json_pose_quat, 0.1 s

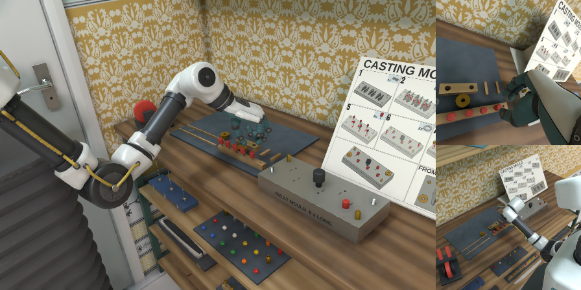R 534 -360 86, 7 1 -100, 73 -69 5, 22, tips 15 28 124, 24 65 125, 6 65 125, -10 40 66, -21 39 60. Base. Camera -99 -854 522, 63 61 -48, 65 -75 -10
{"arm": {"position": [0.534, -0.360, 0.086], "rotation": [0.011, 0.917, 0.396, 0.036], "gripper": 0.022, "thumb": [0.015, 0.028, 0.124], "index": [0.024, 0.065, 0.125], "middle": [0.006, 0.065, 0.125], "ring": [-0.010, 0.040, 0.066], "little": [-0.021, 0.039, 0.060]}, "base": [0.000, 0.000, 0.000]}

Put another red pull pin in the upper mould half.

{"arm": {"position": [0.533, -0.359, 0.071], "rotation": [0.014, 0.917, 0.396, 0.046]}}
